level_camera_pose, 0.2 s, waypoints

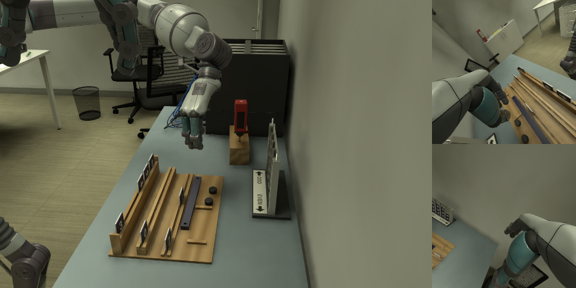R -171 94 397, 0 100 0, 100 0 -8, 119, tips 21 -14 152, 30 130 154, 6 130 155. L -55 442 849, 3 100 -2, 29 1 96, 14, tips 21 -41 153, 30 -75 155, 6 -75 155. Base. Camera 1433, 0 47 88, 100 0 0
R457523349500600500600500492119t500500500i500500500m500500500 L486610462503600498529501596014t500500500i500500500m500500500 B500500500

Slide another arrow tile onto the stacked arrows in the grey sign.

L481613462502600498545501590014i500499500
